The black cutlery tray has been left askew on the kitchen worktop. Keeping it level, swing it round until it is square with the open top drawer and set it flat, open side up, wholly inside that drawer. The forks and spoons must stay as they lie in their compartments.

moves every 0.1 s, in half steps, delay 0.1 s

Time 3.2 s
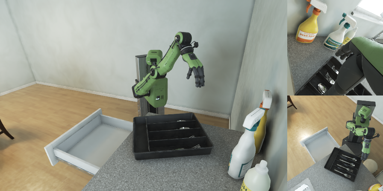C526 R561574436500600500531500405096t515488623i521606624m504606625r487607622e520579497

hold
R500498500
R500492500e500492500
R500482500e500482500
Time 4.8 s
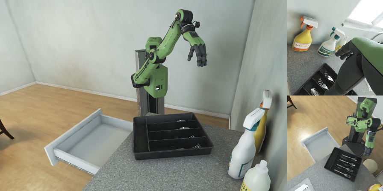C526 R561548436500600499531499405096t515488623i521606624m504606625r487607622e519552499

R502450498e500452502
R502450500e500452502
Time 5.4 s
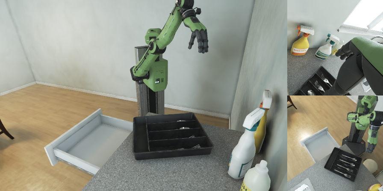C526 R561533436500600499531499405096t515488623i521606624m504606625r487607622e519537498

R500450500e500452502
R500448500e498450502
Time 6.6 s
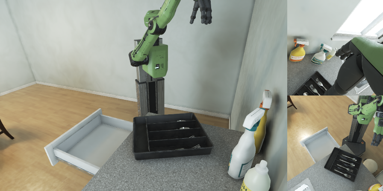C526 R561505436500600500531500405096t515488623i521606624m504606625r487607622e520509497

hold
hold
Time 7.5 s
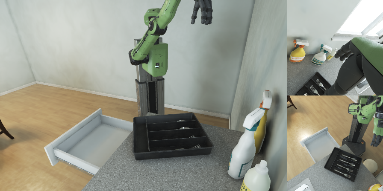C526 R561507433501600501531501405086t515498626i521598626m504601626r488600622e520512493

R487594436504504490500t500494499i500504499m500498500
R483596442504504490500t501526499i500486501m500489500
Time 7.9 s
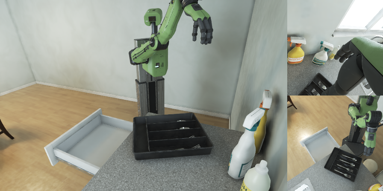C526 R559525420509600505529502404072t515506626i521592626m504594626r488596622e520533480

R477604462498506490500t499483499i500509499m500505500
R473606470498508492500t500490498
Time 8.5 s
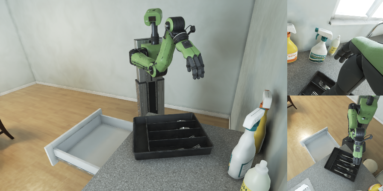C526 R551557411519598502521498402081t515499624i521596626m504595626r488596622e517570472

R464608499498510494500
R464608505496510494500
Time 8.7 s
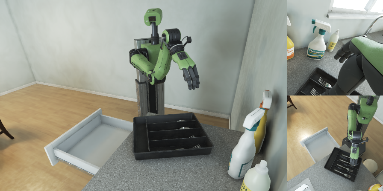C526 R547569410521598500517496402082t515498624i521596626m504595626r488596622e515581473

R462606509496512496500
R462606513496512496500
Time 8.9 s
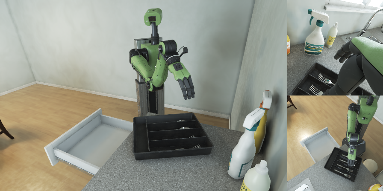C526 R544580410523597498513495401083t515498624i521596626m504595626r488596622e512593475

R462606515496512496500
R460606519496512496500
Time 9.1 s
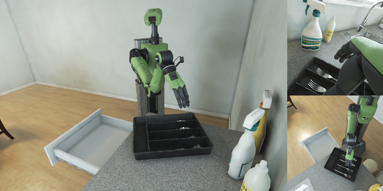C526 R540591411525597495509493401083t515498624i521596626m504595626r488596622e509604479

R460604521496512498500
R464594521496510498500
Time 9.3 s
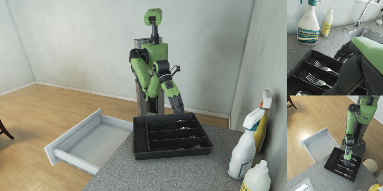C526 R536602413526596493504491400083t515498624i521596626m504595626r488596622e505614485

R468584521496508498500
R478556516498506498500
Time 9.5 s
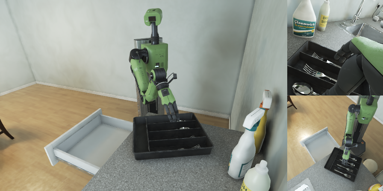C526 R532612415527596490501490401083t515498624i521596626m504595626r488596622e500623491

R486530510498504500500
R496510504
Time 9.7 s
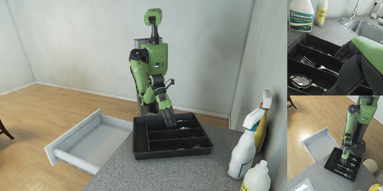C526 R529619417527596488498488401083t515498624i521596626m504595626r488596622e497628496

R500504500
hold
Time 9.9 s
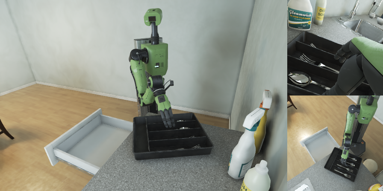C526 R528620418527596488498488401083t515498624i521596626m504595626r488596622e497629497

R500500500
hold
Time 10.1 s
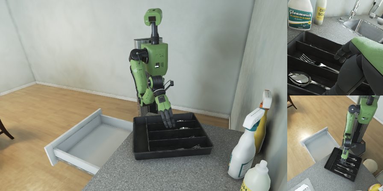C526 R529620418527596488498488401083t515498624i521596626m504595626r488596622e497629497

R500506502
R500514502
R500528502
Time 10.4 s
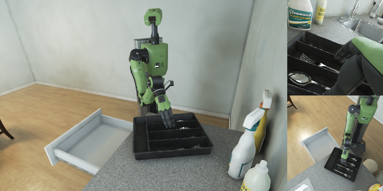C526 R528621418527596488498488401083t515498624i521596626m504595626r488596622e497629497

R500540500
R502548500
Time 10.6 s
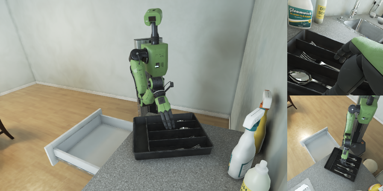C526 R528623418527596488498488401083t515498624i521596626m504595626r488596622e496630498

R502546500t500505500i500497499m500496499r500496500
R500534500t500513500i500490499m500489499r500488500
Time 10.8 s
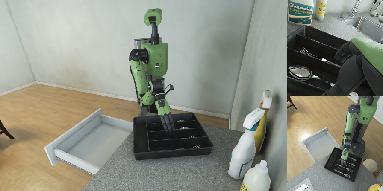C526 R528627418527596488498488401083t515498624i521596626m504595626r488596622e495632501

R500520500i500489500m500488500r500488500
R500508500t499500500i500487500m500488500r500488500
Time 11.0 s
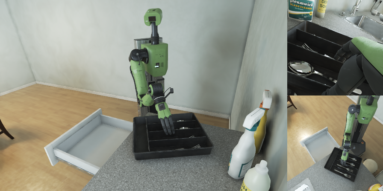C526 R529632418527596488498488401073t515502624i521591625m504591625r488591622e495634503

Rt500508500i500496500m500498500r500499500
R500506502t501528498i500489499m500496499r500498500
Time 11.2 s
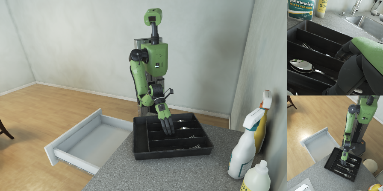C526 R529633418527595487498488401069t515504624i521587625m504587625r488588622e495634503

Rt502547493i500483499m500494499r500497500
Rt503549490i500478497m500489498
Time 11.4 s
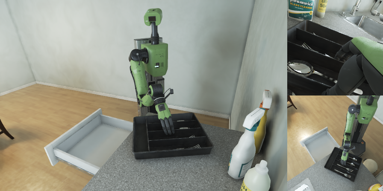C526 R529633418527596488498488401069t516501624i521585625m504585625r487586622e495634503

Ri499475497m500486498r500494500
hold
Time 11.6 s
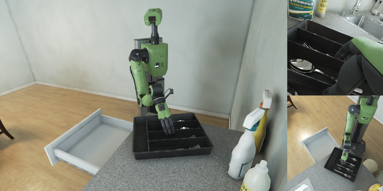C526 R529633418527596488498488401066t516505624i521586625m504587625r487588622e495634503

R500504498500502500500
hold
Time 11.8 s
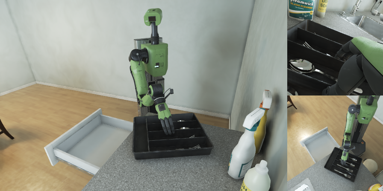C526 R529633418527596488498488401066t516506625i521586625m504587625r487588622e495634503

hold
hold
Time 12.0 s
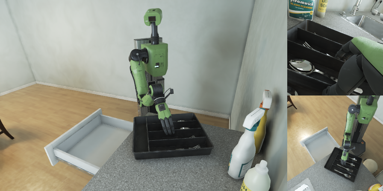C526 R529633418527595488498488401066t515506625i520586625m504587625r487588622e495634503

R498502498
R498494498e496490502
R498480498e496476502
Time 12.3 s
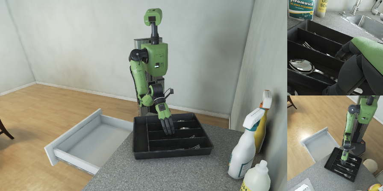C526 R529633418527596488498488401066t515506625i520586625m504587625r487588622e495634503

R496462500e496462502
R496444502e498454496
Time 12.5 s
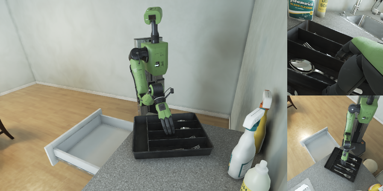C526 R529631418527596489498489401066t516506625i520587625m503587625r487588622e495632504

R498436502e500452494
R498438500t500546489i500474497e500452494
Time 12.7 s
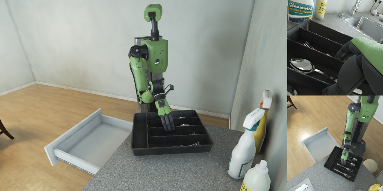C526 R529625418527596489497489401066t517506625i520587625m503587625r487588622e495627503

R498444500498500500500e500452496
R498448500e500454498
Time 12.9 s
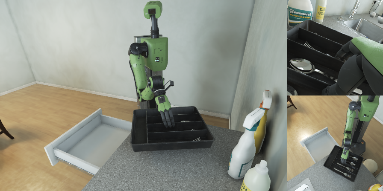C526 R529620418527596489497489401066t516506625i520587625m503587625r487588622e495622503

R500450502e500456500
R500450502e500456500
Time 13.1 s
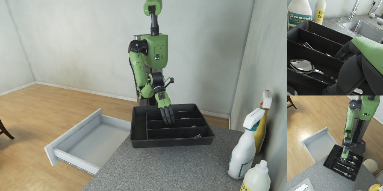C526 R529615418527596489497489401066t516506625i520586625m503587625r487588622e495617503

R500452502e500456500
R498452502e498456500
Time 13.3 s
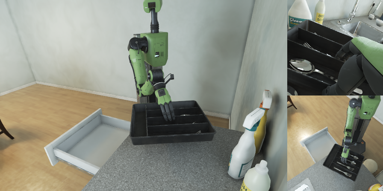C526 R529610418527596489497489401066t516506625i520586625m503587625r487588622e495613503

R498452502e498456500
R498450502e498456500
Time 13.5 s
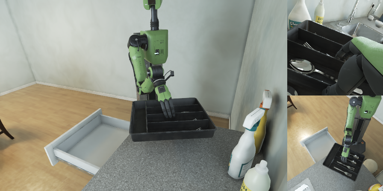C526 R529606418527596489497489401066t516506625i520586625m503587625r487588622e495608503

R498452500e498456500
R498452500e498456500
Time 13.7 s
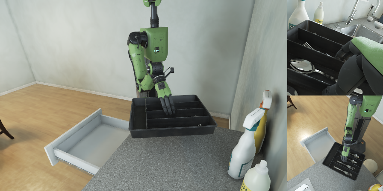C526 R529601418527596489497489401066t516506625i520586625m503587625r487588622e495604503

R498456502e498458500
R498462502e498462504
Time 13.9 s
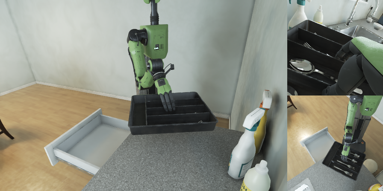C526 R529598418527596488497489401066t516506625i520586625m503587625r487588622e495599503

R498472502t499546489m501486498r501494500e498470506
hold
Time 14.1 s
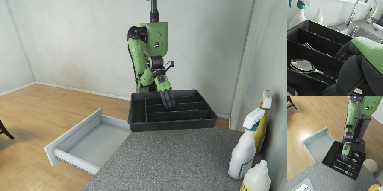C526 R529593418527596488497489401066t516506625i520586625m503587625r487588622e495595503

R500494502498500500500
hold
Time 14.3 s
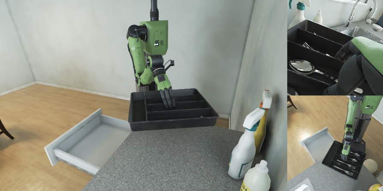C526 R529593418527596488497489401066t514506625i520586625m503587625r487588622e495593503

hold
R498494502
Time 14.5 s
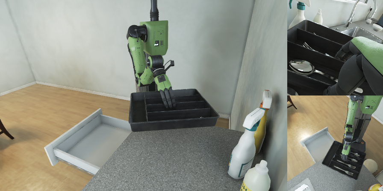C526 R529593418527595488497489401066t514506625i520586625m503587625r487589622e495593504

hold
R496496502
R494498504t503546489
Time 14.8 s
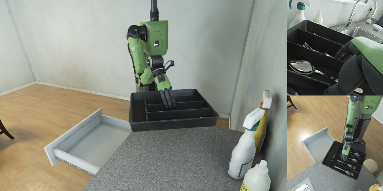C526 R529593418527595488497488401066t514506625i520586625m503587625r487589622e495593504

R486502510498502500500
R478508516498506500500
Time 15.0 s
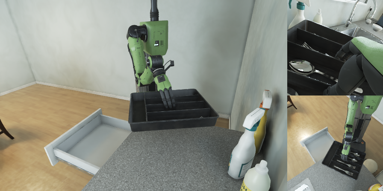C526 R528593418527596488497488401066t514506625i520586625m504587625r487589622e494594504

R466514523498508500500
R453522533498512500500
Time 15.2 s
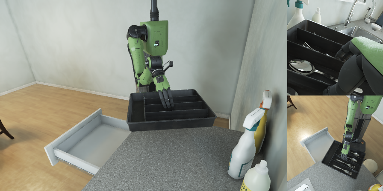C526 R526594419527595487495488401066t514506625i520586625m504587625r487589622e493595505

R441528541498514500500
R435534547498516500500
